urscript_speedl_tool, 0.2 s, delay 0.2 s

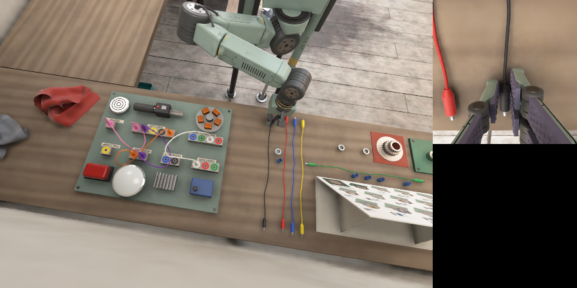R 251 754 387, 0 100 3, -99 0 16, 11. Base. Camera 772, 4 94 35, 100 -4 0

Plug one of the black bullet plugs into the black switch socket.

speedl(in_tool([0.000, -0.004, -0.065, 0.03, 0.02, 0.00]), a=5)
rq_move(237)
set_base([0.000, 0.000, 0.00])
